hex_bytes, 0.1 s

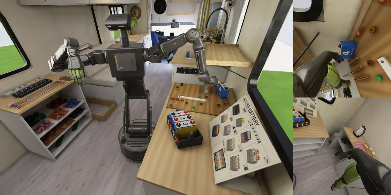R -417 344 752, -1 100 0, 33 0 -94, 96, tips 15 -12 123, 21 106 124, 4 106 125, -13 107 122, -28 104 102. L 502 586 1002, 7 68 73, -100 -1 10, 68, tips 15 -5 124, 23 -88 125, 6 -88 125, -10 -40 66, -22 -39 59. Base. Camera 726, -4 56 83, 100 7 0

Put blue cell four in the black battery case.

8008008008008008000008008008008008008008008008008008008008008008007BB6E38478008008004C2800800800800800800800800800800800800800800800800800800
